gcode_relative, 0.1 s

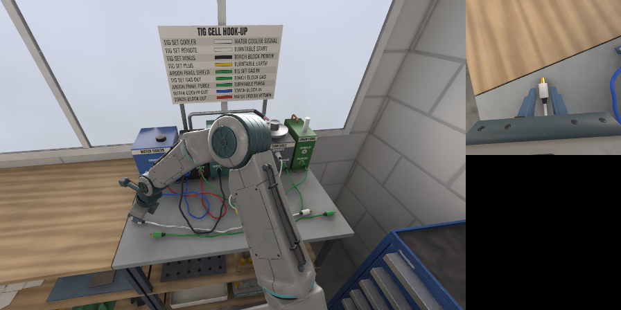R 506 398 43, 17 47 -87, 94 -35 -1, 26. Base. Head -11 37. Camera 9 134 654, 79 -15 -60, -18 -98 0

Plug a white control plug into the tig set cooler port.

G91 G1 X0.4 Y1.8 Z-5.4 A0.0 B0.0 C0.5 S26.4
